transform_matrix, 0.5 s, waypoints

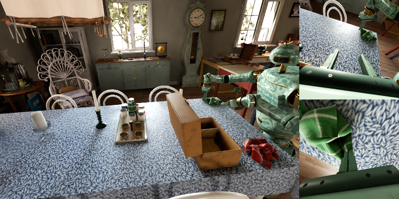R 544 -275 57, 1 1 -100, 48 88 2, 1. L 479 113 196, 33 -78 -53, -92 -39 -1, 60. Base. Camera 857 1073 683, 16 -88 -44, -99 -17 -3
right matrix: -0.877 0.480 0.012 0.544 0.480 0.877 0.013 -0.275 -0.005 0.017 -1.000 0.057; gripper: 0.001
left matrix: 0.200 -0.921 0.335 0.479 -0.487 -0.390 -0.782 0.113 0.851 -0.007 -0.526 0.196; gripper: 0.060
base: 0.000 0.000 0.000

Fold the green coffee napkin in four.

right matrix: -0.832 0.554 0.025 0.529 0.555 0.831 0.040 -0.263 0.002 0.047 -0.999 0.112; gripper: 0.000
left matrix: 0.200 -0.921 0.335 0.479 -0.487 -0.390 -0.782 0.113 0.850 -0.007 -0.526 0.196
